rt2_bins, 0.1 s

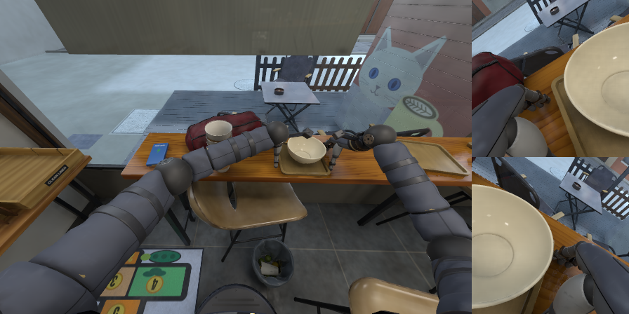R 606 -386 1017, 0 14 -99, 100 -8 -1, 96, tips 15 -12 123, 21 106 124, 4 106 126, -12 107 122, -28 105 102. L 617 -161 1021, 0 -13 -99, -100 0 0, 96, tips 15 12 123, 21 -104 125, 4 -106 125, -13 -107 122, -28 -104 102. Base. Head 0 45. Camera 132 0 1494, 71 0 -71, 0 -100 0

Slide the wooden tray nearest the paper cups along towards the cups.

0 128 128 128 128 128 128 0 128 128 128 128 128 128 128 128 128 128 128 128 128 128 128 128 126 127 128 128 128 0 128 128 128 128 128 128 128 128 128 128 128 128 128 128 128 128 128 128 128 128
